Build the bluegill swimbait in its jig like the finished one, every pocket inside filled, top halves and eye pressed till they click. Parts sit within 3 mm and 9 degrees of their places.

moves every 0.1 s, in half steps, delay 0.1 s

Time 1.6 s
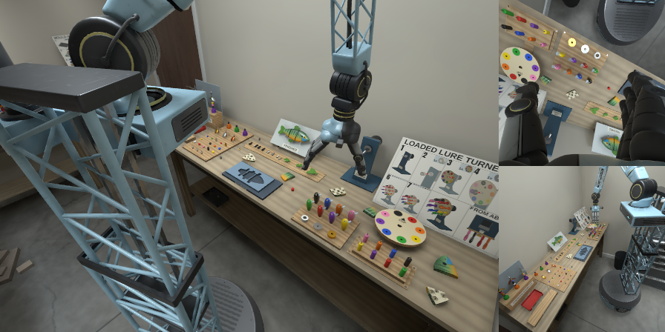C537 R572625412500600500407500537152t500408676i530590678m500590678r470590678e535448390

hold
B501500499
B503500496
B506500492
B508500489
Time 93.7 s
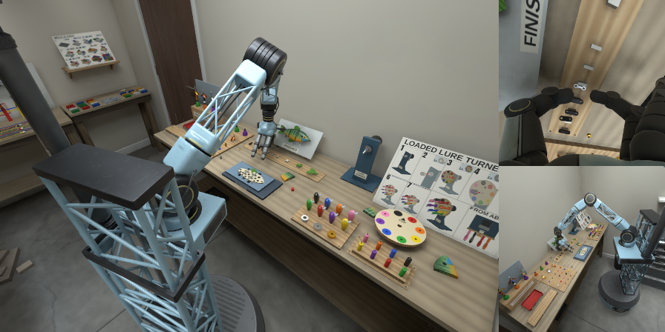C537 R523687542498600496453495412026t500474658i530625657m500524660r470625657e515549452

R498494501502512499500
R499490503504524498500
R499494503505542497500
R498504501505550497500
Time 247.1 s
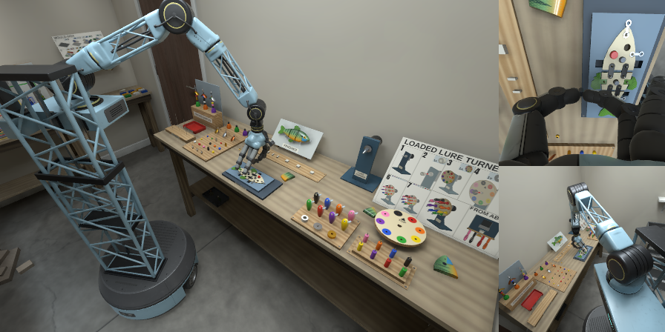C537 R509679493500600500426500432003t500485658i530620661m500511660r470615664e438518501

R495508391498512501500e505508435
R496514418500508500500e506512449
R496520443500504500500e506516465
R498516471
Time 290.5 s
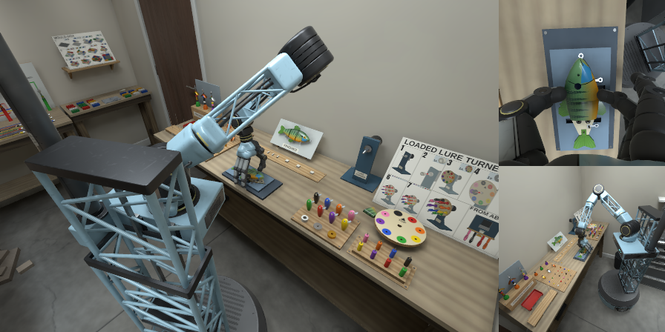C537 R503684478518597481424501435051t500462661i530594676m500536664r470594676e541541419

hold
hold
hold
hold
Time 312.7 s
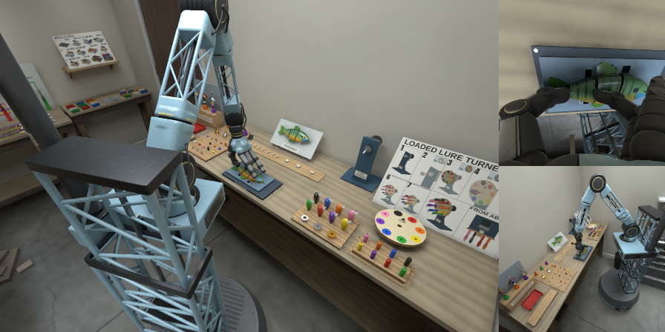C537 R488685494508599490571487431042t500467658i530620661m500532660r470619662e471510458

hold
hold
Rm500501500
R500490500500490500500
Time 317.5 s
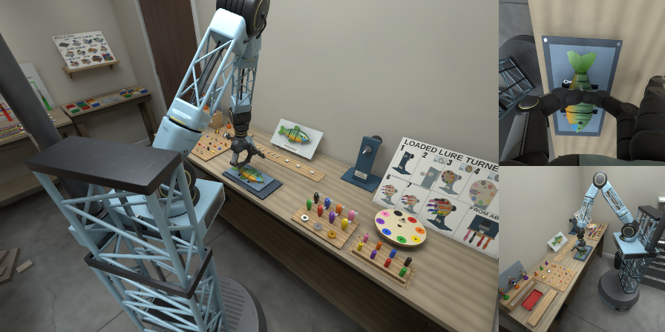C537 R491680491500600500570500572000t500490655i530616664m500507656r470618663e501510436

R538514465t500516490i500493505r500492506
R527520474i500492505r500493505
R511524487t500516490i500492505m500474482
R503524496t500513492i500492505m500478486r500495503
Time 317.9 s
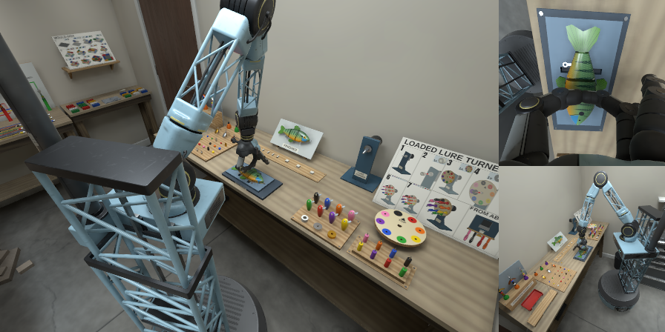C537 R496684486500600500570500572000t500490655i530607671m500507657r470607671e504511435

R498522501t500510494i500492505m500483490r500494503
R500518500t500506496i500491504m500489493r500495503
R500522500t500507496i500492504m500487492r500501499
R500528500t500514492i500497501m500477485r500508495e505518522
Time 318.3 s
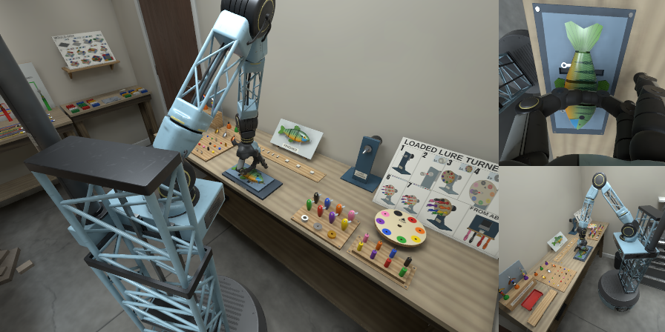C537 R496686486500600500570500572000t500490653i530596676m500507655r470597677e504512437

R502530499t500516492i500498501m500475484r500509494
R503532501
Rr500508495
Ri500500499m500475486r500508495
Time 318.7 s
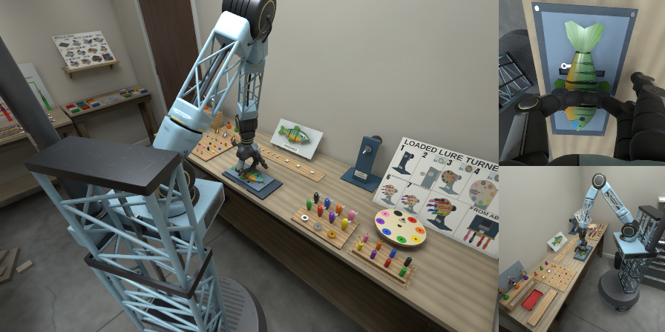C537 R496687486500600500570500572000t500491652i530595677m500507654r470600675e505513437

Rt500516494m500474486
hold
hold
R503512501
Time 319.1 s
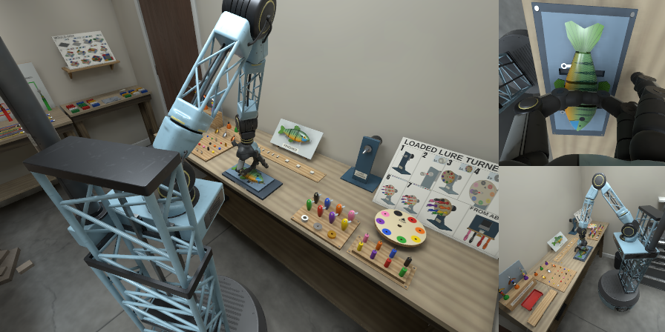C537 R496687486500600500570500572000t500490652i530595676m500507654r470603673e505513437

R503492501
R502474499
R504462495t500517490m500474482
R519468480m500473480
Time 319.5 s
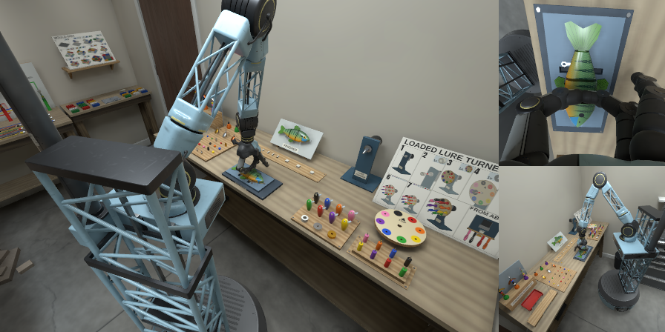C537 R496682486500600500570500572000t500491656i530595676m500507658r470604673e503510433

R537486464
R532500471t500517489e520498471
R514502488
hold
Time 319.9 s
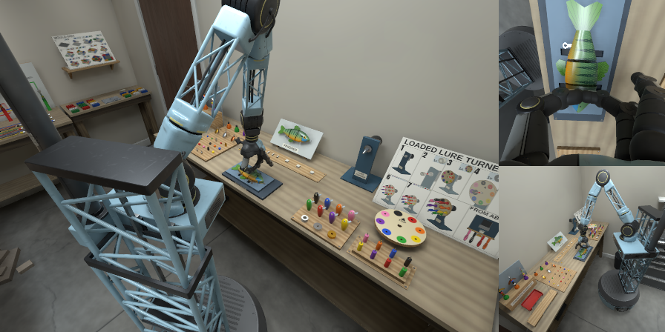C537 R502680480500600500570500572000t500491656i530595676m500507658r470604673e506509427

R500500500t500516489i500498501m500474481r500503498
R512504489t500512492i500492503m500479486r500499500
R526512477t500508494i500491503m500484490r500497502
R524518478t500504496i500491503m500490493r500497502
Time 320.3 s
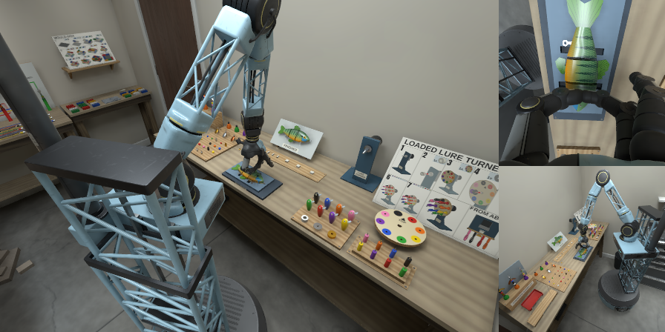C537 R504681479500600500570500572000t500490656i530589678m500507658r470599676e507509426

R511520487t500501498i500491503m500496497r500499501
R501522497t500498500i500493503m500502500
R498522501t500497501i500506498m500504501r500506496
R500520500t500497501i500517494m500503501r500513492
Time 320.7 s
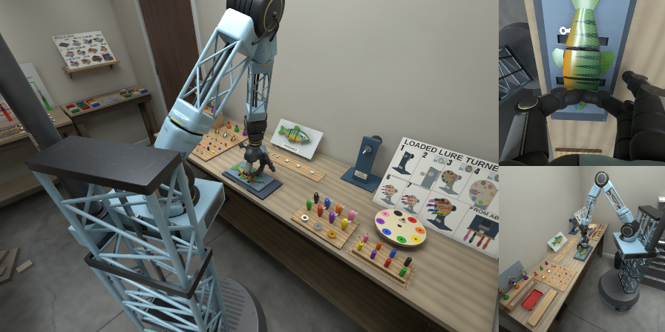C537 R505685477500600500570500572000t500488656i530582681m500509657r470597677e508511429

R502518499t500499501i500522491m500500501r500516490
R502524499t500508497i500518492m500488494r500515490
R502528499t500515493i500509495m500477486r500508494
R503528501t500517491i500499500m500474483r500501499
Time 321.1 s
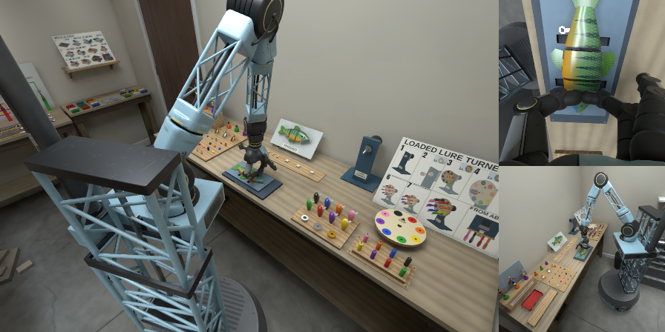C537 R505687477500600500570500572000t500489652i530605671m500506654r470612668e508512430

Rt500516494i500495502m500476486r500498501
R504524503t500516494i500493504
Rt500517494i500494503r500501499
Ri500495502m500475486
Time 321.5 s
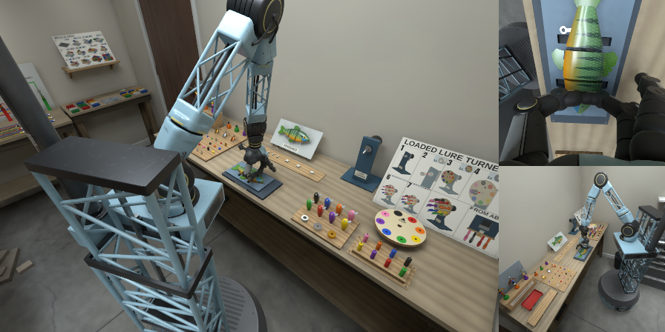C537 R505687477500600500570500572000t500489652i530598675m500506654r470604673e508512430

Ri500497501
R504528503r500504497
R504532503t500517494i500499501
hold
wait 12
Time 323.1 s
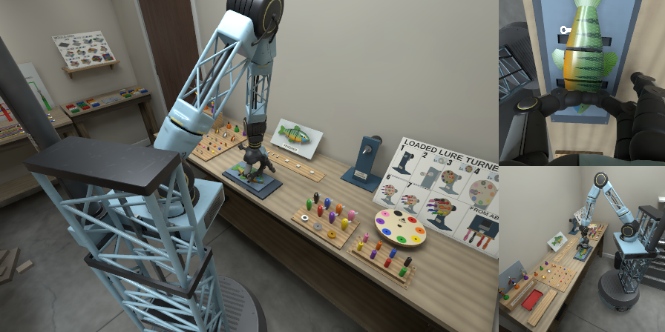C537 R505687477500600500570500572000t500490652i530594676m500506654r470602674e508512430

hold
hold
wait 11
R505504504t500517493r500503498e502502499
R504478507502496499500t500514496i500505498m500479490r500508495e500488475
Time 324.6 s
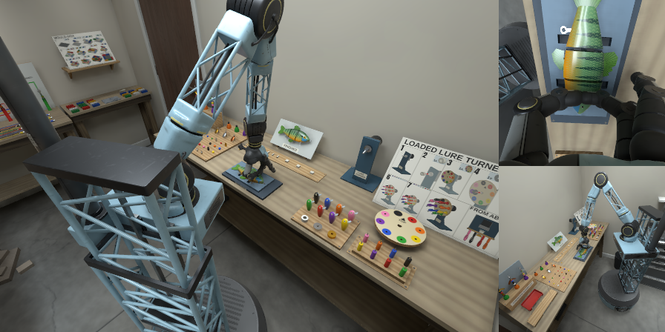C537 R505686477500600500570500572000t500490652i530594676m500506654r470601674e509512429

R495462532502474499500t500503500i500517491m500494498r500516489
R481454556500448500500t500492502i500522486m500508502r500516489
R476470577500426500500t500490502i500518488m500511502r500518486
R476488580500412500500i500515488m500510502
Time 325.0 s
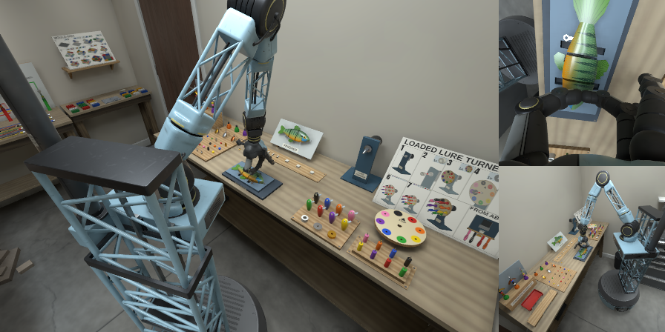C537 R503679484500600500551500586000t500487656i530612667m500510658r470614666e511511426

R475500578500406500500i500510492e546548520
R475502575500404500500r500503497e550554520
R480506571501406502500e548556521
R480506568501406502500e543554524
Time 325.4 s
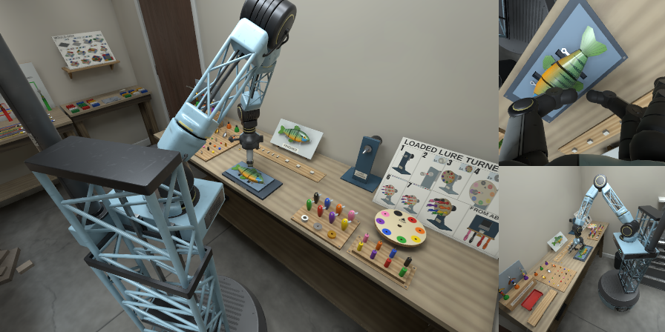C537 R498679500500600499487501599014t500480657i530624657m500518660r470623658e520522430

R478508564503404501500r500503497e542558527
R478508564502404499500e539558529
R480508563502404499500e535560531
R480508563500404500500e529562532
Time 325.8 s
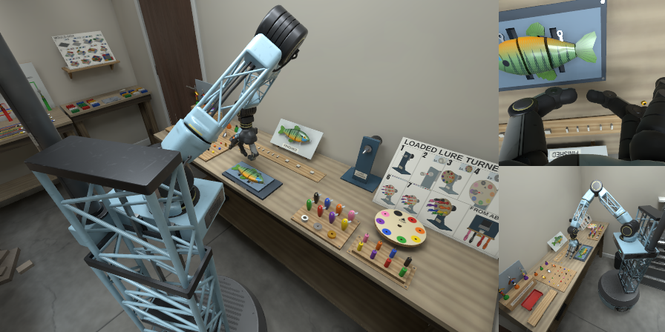C537 R494680513500600500428500570015t500480658i530625657m500518660r470622660e528534436

R479510562501406502500e525562532
R479510562503408501500e521562534
R479510562502408499500e518560536
R479512562502408499500e513562541
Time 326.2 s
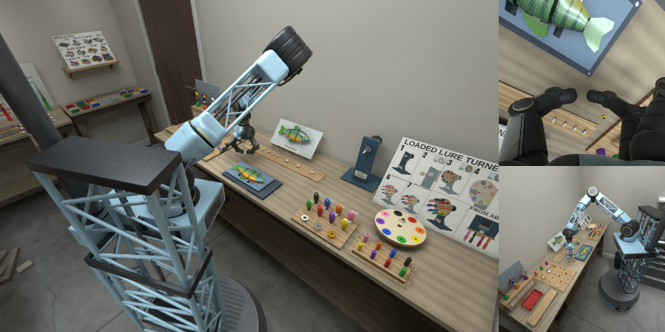C537 R490681526500600500401500511015t500480658i530625657m500518660r470622660e533546442

R480514563500410500500e507560542
R481512565502412499500e503556542
R478512567502414499500e498560547
R475514571502414499500e493562550
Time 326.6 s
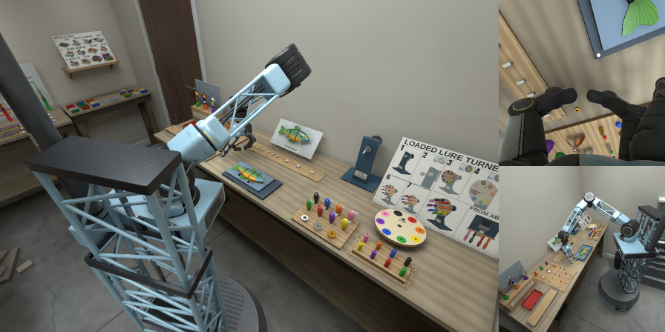C537 R486684539500600500414500450015t500480658i530625657m500518660r470622660e534559451

R475518575500418500500
R475518575500424500500
R482512558503446501500
R490506528503472501500
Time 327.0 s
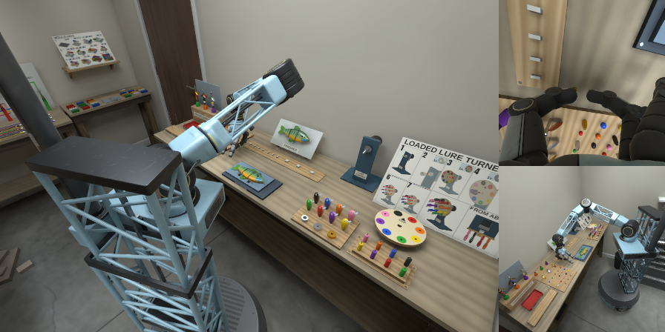C537 R481687554500600499453499412015t500480658i530625657m500518660r470622660e530570462

hold
R500500500502500499500
hold
R500504500502498499500
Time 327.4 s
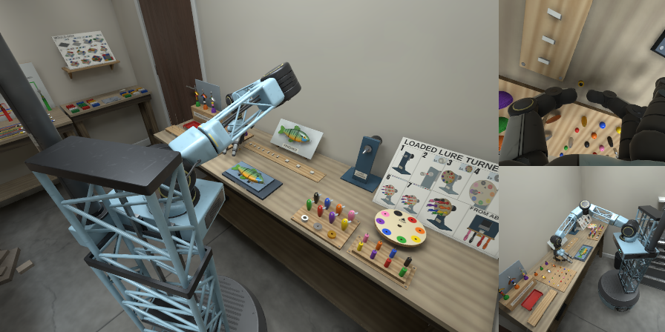C537 R480688556500600500459500409015t500480658i530625657m500518660r470622660e530570462

R505518497500482500500e509520500
R508536498500466500500e513534499
R506540499500472500500e512534500
R502530499
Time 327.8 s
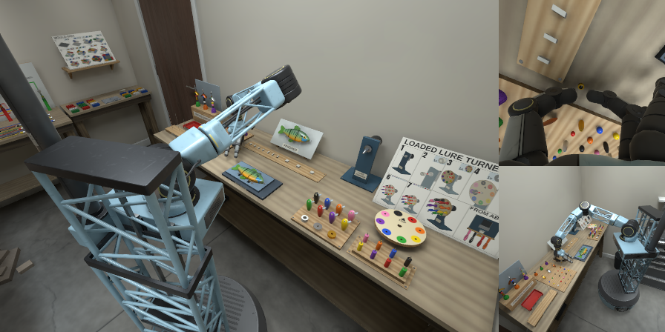C537 R481692555500600500474500404015t500480658i530625657m500518660r470622660e532575462

R499514498
hold
hold
hold
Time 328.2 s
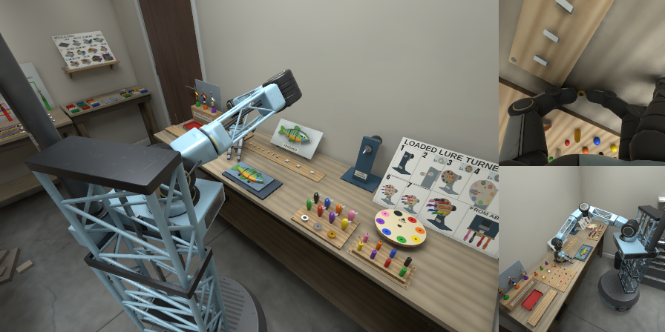C537 R481695555500600500475500403015t500480658i530625657m500518660r470622660e532576463

Rt500502500m500499500r500503497
Rt500505500m500495500
hold
Rt500504500m500495500
Rt500504500m500495500
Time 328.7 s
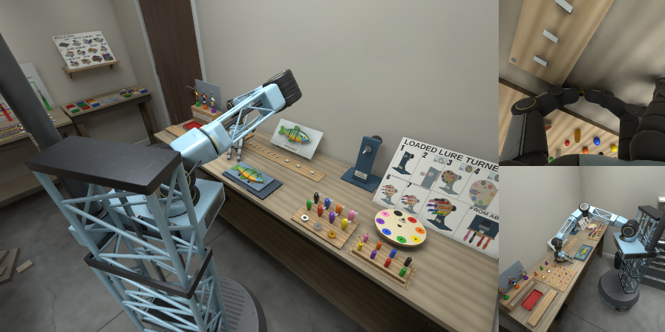C537 R481695555500600500475500403006t500484658i530625657m500514660r470621660e532576463

Rt500499500m500499500
Rt500499499i500497503m500498499r500502498
Ri500494505r500500499
Rt500502499i500494505m500497499r500499500
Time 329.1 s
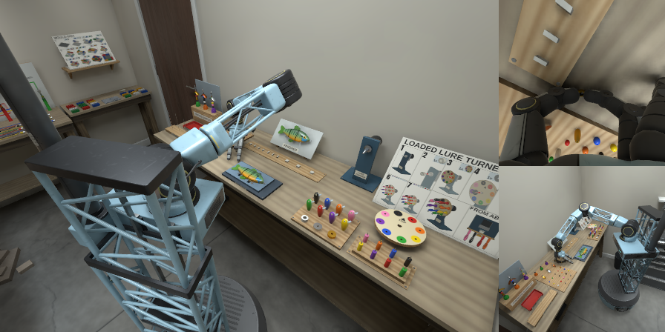C537 R481695555500600500475500403006t500483658i530622659m500513660r470619662e532576463

Rm500498499
Ri500496503r500502498
hold
R501490502r500503498
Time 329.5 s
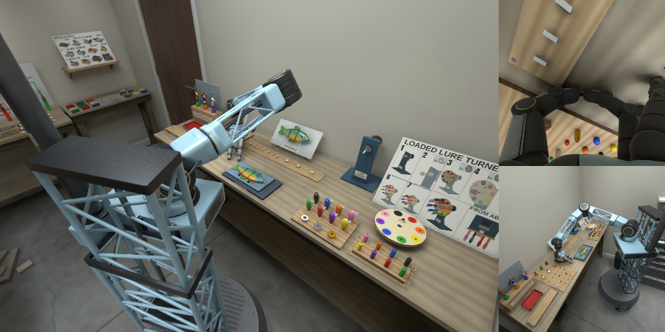C537 R481695555500600500475500403006t500484658i530617663m500513660r470617664e532576463

R500468500
R506452483502504499500
R516448450500510500500
R530456417500516500500e536446428
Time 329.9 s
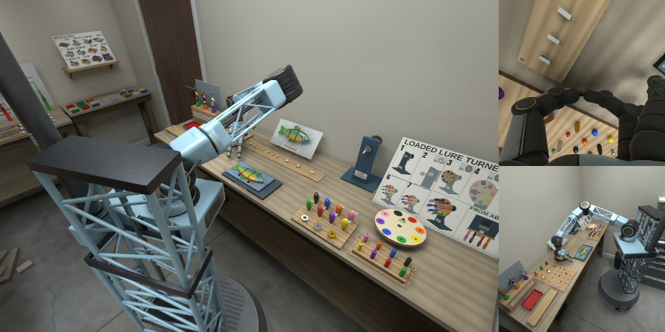C537 R483687551500600500472500404006t500484658i530616664m500513660r470618663e533569458

R538462395500524500500e544444410
R541470384498530501500e542440402
R541474379498534501500e533438399
R541480379498536501500e528442398
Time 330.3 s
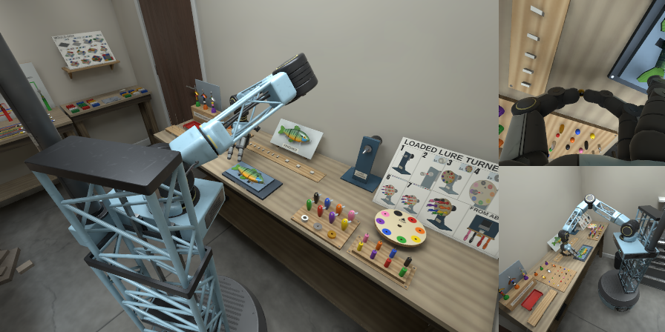C537 R491681529501600501454501411006t500484658i530616664m500513660r470618663e540557439

R540484378498538501500e523444396
R541486377498538501500e516446397
R542492378498538501500e513448395
R542494378498538501500e506452396
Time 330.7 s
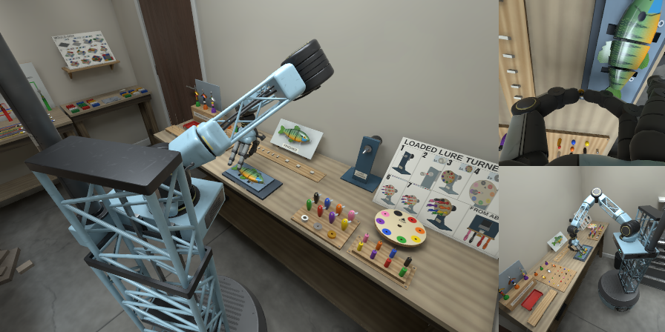C537 R499678505501600501433501426006t500484658i530616664m500513660r470618663e544545418

R542498378498536501500e502456396
R540502382498532501500e499462400
R536510391498526501500e499470411
R531518412498520501500e499484432
